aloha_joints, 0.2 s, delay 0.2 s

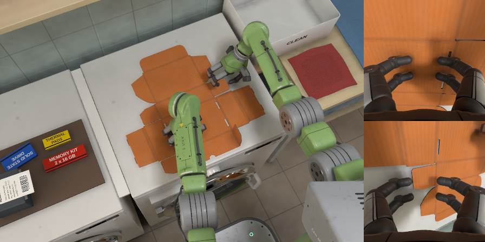R joints 5 41 21 30 61 -115 -56, 658 -151 29, 0 39 -92, 0 92 39, 45, tips 18 -30 130, 18 31 131, -18 31 131, -18 -30 131. L joints -18 -2 74 20 37 -111 -36, 529 51 1, 1 -1 -100, 0 100 -1, 46, tips 18 31 131, 18 -31 130, -18 -30 130, -18 31 130. Torso joints 727. Base. Camera 118 247 1274, 34 -15 -93, -40 -91 0
[-0.309, -0.041, 1.297, 0.348, 0.639, -1.942, -0.629, 0.36, 0.018, 0.031, 0.131, 0.018, -0.031, 0.130, -0.018, -0.030, 0.130, -0.018, 0.031, 0.130, 0.086, 0.715, 0.359, 0.525, 1.056, -1.999, -0.980, 0.36, 0.018, -0.030, 0.130, 0.018, 0.031, 0.131, -0.018, 0.031, 0.131, -0.018, -0.030, 0.131, 0.727, 0.000, 0.000, 0.000]

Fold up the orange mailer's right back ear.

[-0.306, -0.036, 1.260, 0.347, 0.630, -1.908, -0.649, 0.44, 0.018, 0.033, 0.133, 0.018, -0.037, 0.134, -0.018, -0.030, 0.131, -0.018, 0.033, 0.134, 0.002, 0.683, 0.353, 0.562, 0.877, -1.952, -0.932, 0.36, 0.018, -0.030, 0.130, 0.018, 0.031, 0.130, -0.018, 0.031, 0.130, -0.018, -0.030, 0.131, 0.726, 0.000, 0.000, 0.000]
